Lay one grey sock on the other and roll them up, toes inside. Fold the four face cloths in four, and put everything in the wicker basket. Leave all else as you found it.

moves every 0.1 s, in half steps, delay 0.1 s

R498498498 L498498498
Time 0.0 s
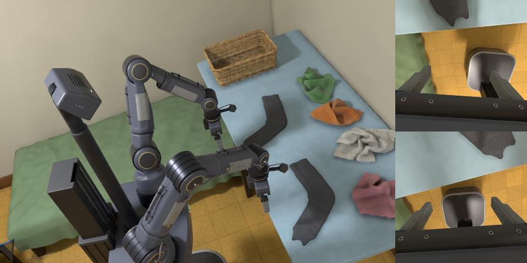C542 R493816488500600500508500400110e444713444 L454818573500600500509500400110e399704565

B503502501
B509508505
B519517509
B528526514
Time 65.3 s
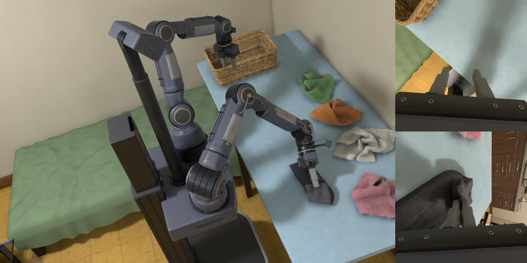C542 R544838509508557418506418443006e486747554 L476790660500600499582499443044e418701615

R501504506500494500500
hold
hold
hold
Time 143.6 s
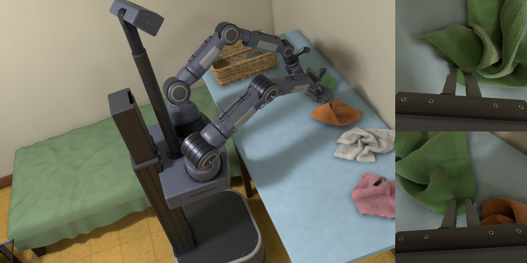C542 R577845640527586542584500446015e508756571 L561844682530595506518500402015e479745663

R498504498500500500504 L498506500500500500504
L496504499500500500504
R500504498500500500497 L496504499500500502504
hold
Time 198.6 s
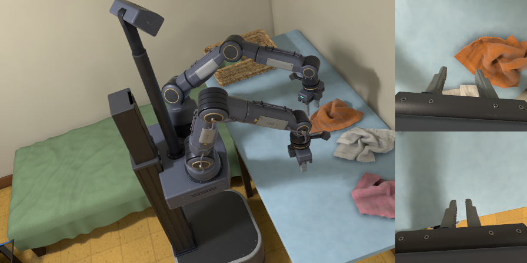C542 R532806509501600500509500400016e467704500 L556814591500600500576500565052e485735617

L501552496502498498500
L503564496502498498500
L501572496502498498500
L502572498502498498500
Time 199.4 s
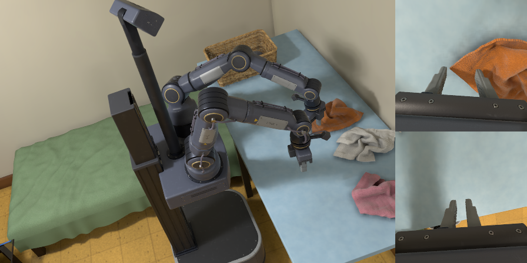C542 R532806509501600500509500400016e467704500 L558841589502600502574497567052e491746614

L498520502
L498506502
hold
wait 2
L498502500
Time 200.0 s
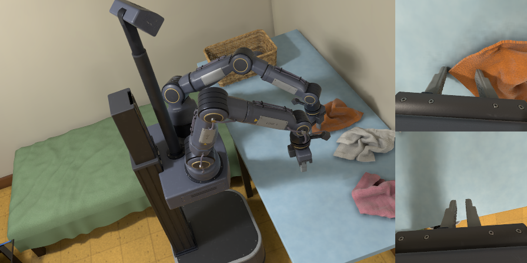C542 R532806509501600500509500400016e467704500 L558845590502600502574497567052e492749613

L498504500
L498504500
hold
L496504501
L496506501
hold
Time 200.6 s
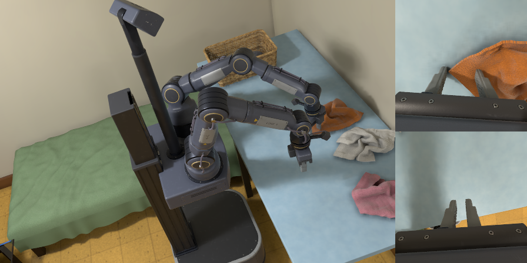C542 R532806509501600500509500400016e467704500 L558846589503600503574496567052e492750613

hold
L498504502498500500493
L501504504
L503506506
L503504508500500500504
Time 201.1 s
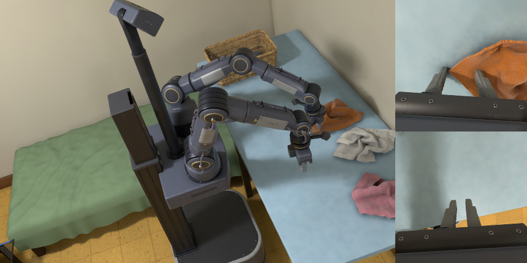C542 R532806509501600500509500400016e467704500 L558846590503600502574496567052e492750613

L503504510
L503506508498500502493
L503506510
L503506510
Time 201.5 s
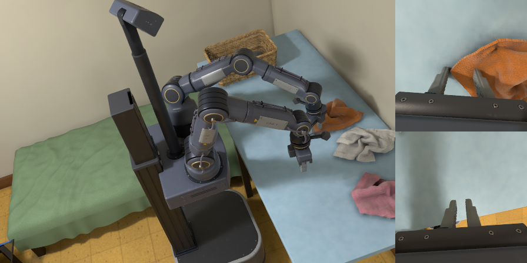C542 R532806509501600500509500400016e467704500 L560846591503600502574496567042e493751614

L503506508500500502493
L503506508500500502493
L503506508500500500493
L501506506500500500493
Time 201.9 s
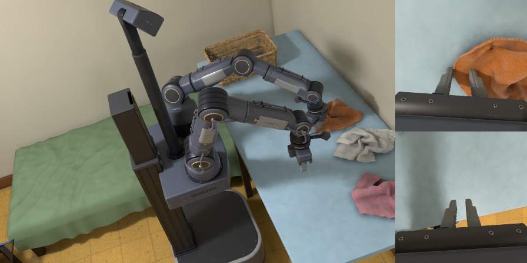C542 R532806509501600500509500400016e467704500 L561846592503600502574496567028e493752614

L497506504500500500493
L496506503498500502493
L494506501498500502493
L494506501500500502493
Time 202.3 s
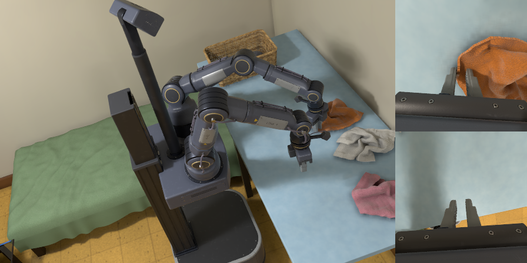C542 R532806509501600500509500400016e467704500 L562846593503600502574496567014e493752615

L494506501500500502495
L494508501500500502496
hold
L494508501500500500497
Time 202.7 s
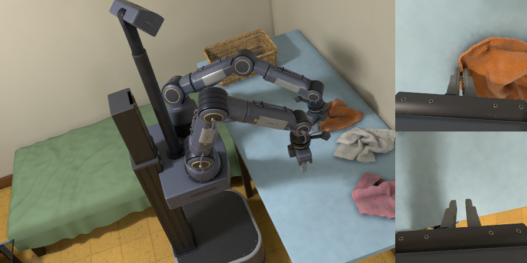C542 R532806509501600500509500400016e467704500 L562846593503600503574496567005e493753615

hold
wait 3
L494508499498502502504
hold
hold
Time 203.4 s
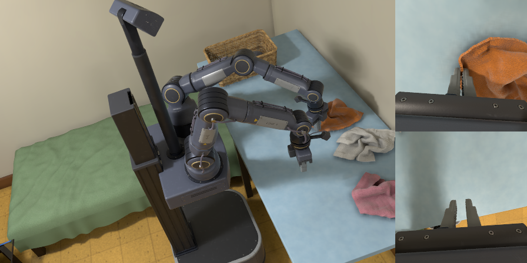C542 R532806509501600500509500400016e467704500 L562845593504600502574496567003e493752615

hold
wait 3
L488492500
L477486497499504504500
L465480497497506506500
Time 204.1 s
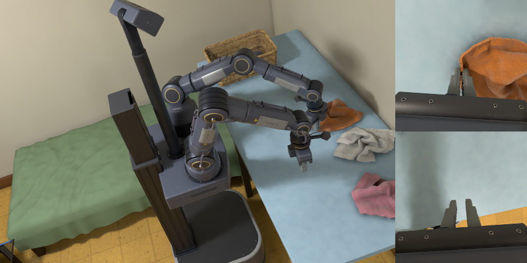C542 R532807509501600500509500400016e467704500 L561844593503600502574497567003e493751615

L453476496497510506500
L441480498498514502500
L428488501498518500500
L420492504500518500500
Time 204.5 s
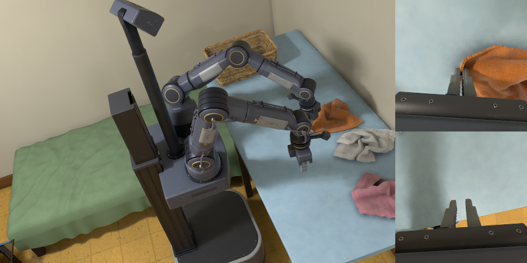C542 R532806509501600500509500400016e467704500 L550841592500600500580500560003e489743617

L418494507500518502500
L418496509500520502500
L421496512500522500500e473460526
L426498518500524500500e474466530
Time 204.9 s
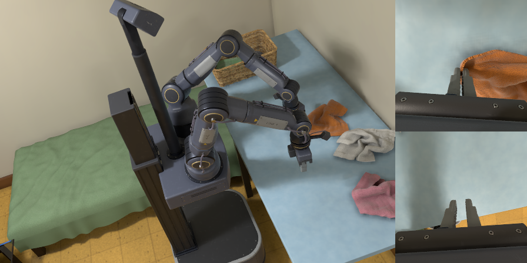C542 R532806509501600500509500400016e467704500 L533840593500600500588500548003e482731621

L427498526498526502500
L430498535498528502500
L431498545500530500500
L434498551500530500500
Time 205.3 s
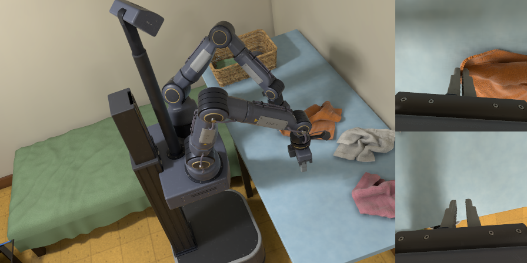C542 R532806509501600500509500400016e467704500 L518840599500600500595500530003e476723627

L437498555500528500500
L443500558500528500500
L445500560500528502500
L449498559500528502500
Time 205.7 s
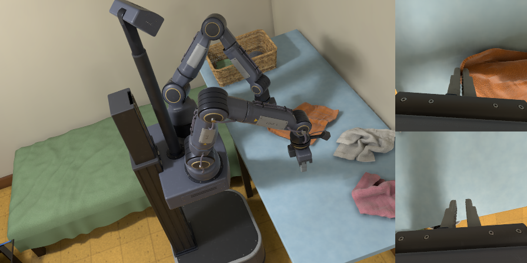C542 R532806509501600500509500400016e467704500 L505840611500600500600500509003e469717636

L454498561500526500500
L458500562500526500500
L460500566500526500500e469494553
L461498570500526500500e465496555
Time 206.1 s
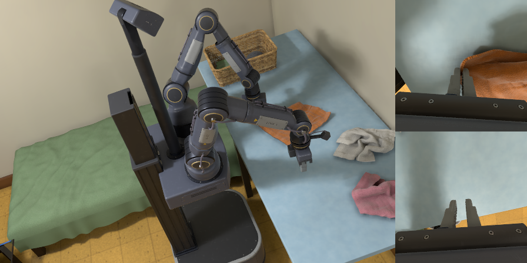C542 R532806509501600500509500400016e467704500 L496840624500600500599500489003e463715645

L465498571500524500500e464496549
L470500566500522500500e467498543
L475500558500518502500e470500536
L482498545502514502500e477502527
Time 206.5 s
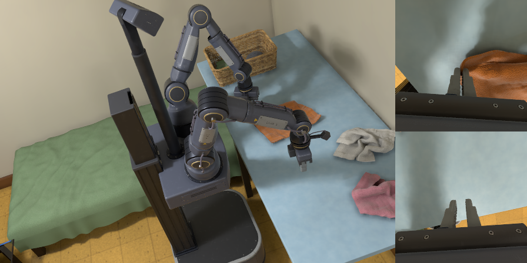C542 R532806509501600500509500400016e467704500 L489840639500600499596500472003e455714656

L490498532502510500500e484500518
L494500517e493500509
L497500506500502500500e498500502
hold
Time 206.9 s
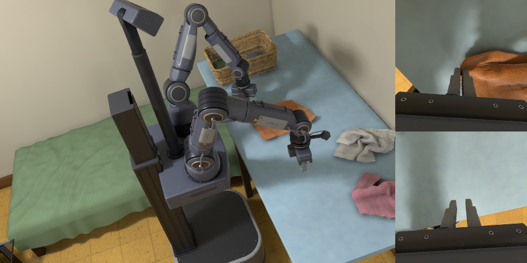C542 R532806509501600500509500400016e467704500 L487840645499600500594501466003e451714660

hold
hold
hold
L500500498
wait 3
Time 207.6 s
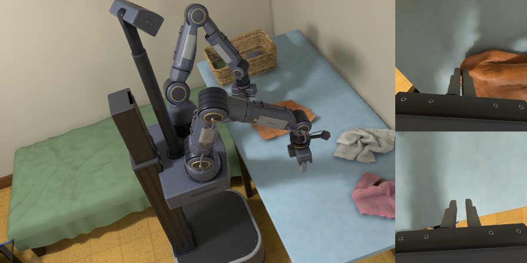C542 R532806509501600500509500400016e467704500 L488840644499600500594501466003e451714660

R492500513502502500536
R486500528502506500500
R478502545500510500500
R474506560500512500500
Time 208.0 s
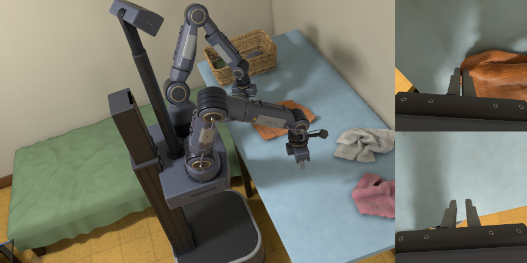C542 R531807513501600500506500400016e466704500 L488840644499600500594501466003e451714660

R469510575500514500500
R465512583500518500500
R465516585500518502500
R467518585500518502500
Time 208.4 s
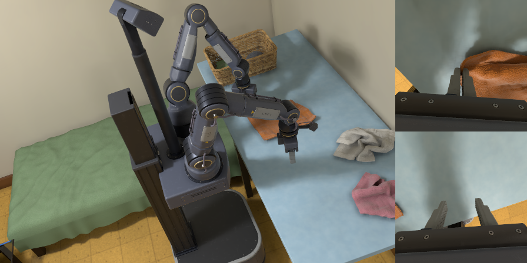C542 R524809529501600500494500400052e466703503 L488840644499600500594501466003e451714660

R467522587502518500500
R467522583502518500500
R468524581500518500500
R471526583500518500500
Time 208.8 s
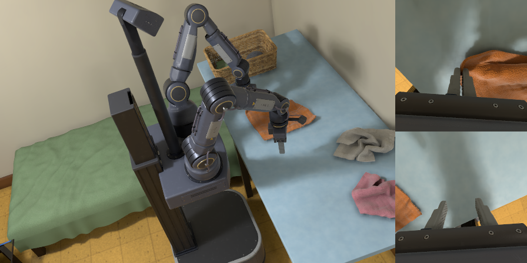C542 R518814547500600500481500402052e471704508 L488840645499600500594501466003e451714660

R471528585502518500500
R472528582502516500500
R471530588504514499500
R470532595504514499500
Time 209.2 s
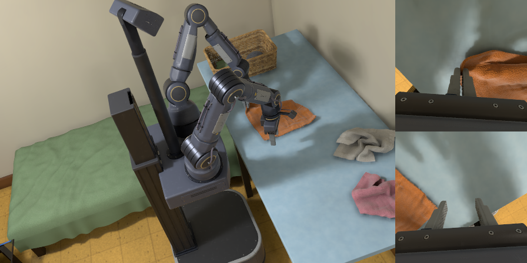C542 R512820566500600500469500405052e478705520 L488840645499600500594501466003e451714660

R471538599504514499500
R472542592504512499500
R476548578504512497500
R481552557504512497500
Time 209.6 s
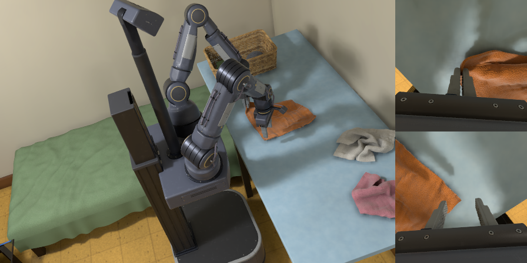C542 R506829586501600502460502408052e484709537 L488840645499600500594501466003e451714660

R490554534502508500500
R496554513502506500500
R498546502
R498536498
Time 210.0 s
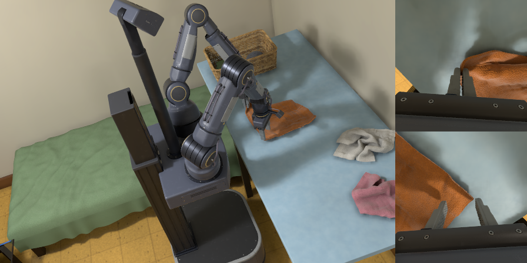C542 R504841593502600503454504411052e488715551 L488840645499600500594501466003e451714660

R500520498
hold
hold
hold
hold
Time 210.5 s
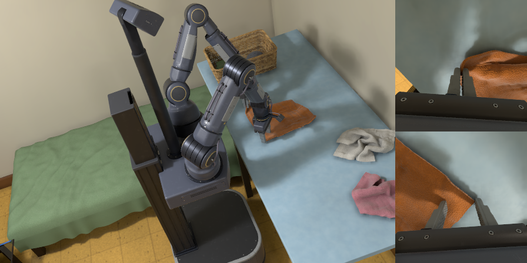C542 R504845592502600504455504411052e489718555 L487840645499600500594501466003e451714660

hold
hold
R499498496
hold
R500500498
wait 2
R498500498
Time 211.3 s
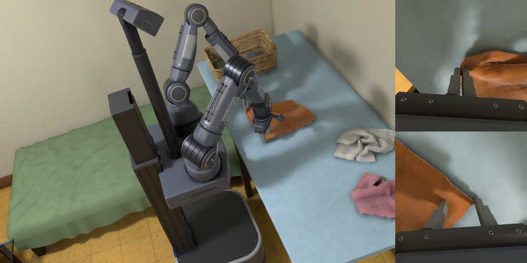C542 R504845592502600504455504411052e489718554 L487840645499600500594501466003e451714660

R498504498
R498506498
R500504500
R500504500
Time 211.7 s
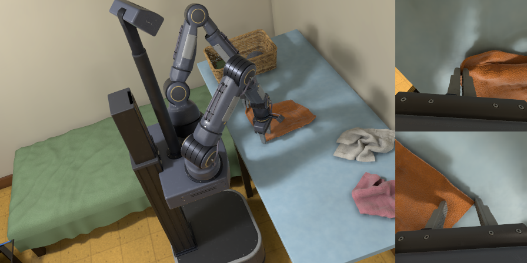C542 R504846592502600503455504411052e490718555 L487840645499600500594501466003e451714660

hold
R498504498
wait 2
R500504500500500500493
R501504504
R503504508
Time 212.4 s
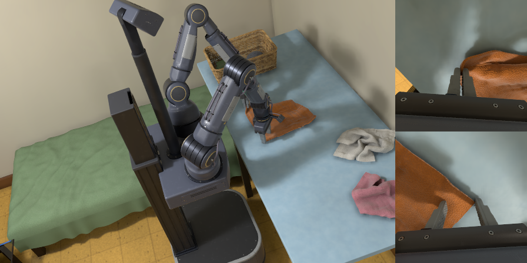C542 R505846592502600503455503411051e490718555 L487840645499600500594501466003e451714660

R503504508502500500493
R503504508
R503504508500500500493
R503504508
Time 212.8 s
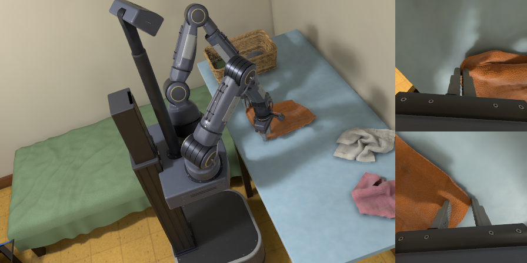C542 R505846594502600504455504411033e490719556 L487840645499600500594501466003e451714660

R503502508500500500493
R503504508
R503504508502500500493
hold
